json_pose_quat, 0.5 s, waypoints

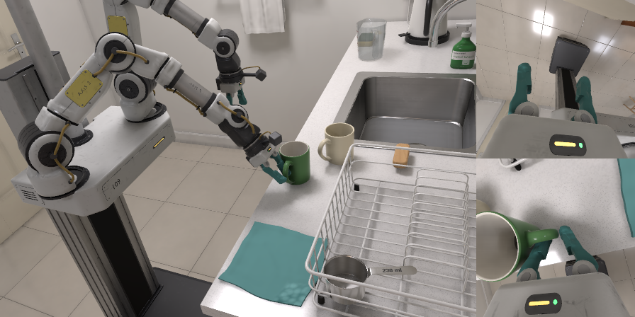R 533 86 58, 62 -4 -78, -6 -100 0, 13. L 341 252 153, 0 0 -100, 0 -100 0, 72. Camera 864 -692 690, -42 72 -55, 90 41 -15
{"right": {"position": [0.533, 0.086, 0.058], "rotation": [0.009, 0.943, -0.028, 0.331], "gripper": 0.013}, "left": {"position": [0.341, 0.252, 0.153], "rotation": [0.001, 1.000, 0.000, -0.001], "gripper": 0.072}}

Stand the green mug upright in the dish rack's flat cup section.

{"right": {"position": [0.535, 0.084, 0.077], "rotation": [0.008, 0.942, -0.028, 0.335], "gripper": 0.000}, "left": {"position": [0.342, 0.252, 0.153], "rotation": [0.000, 1.000, 0.000, -0.001]}}
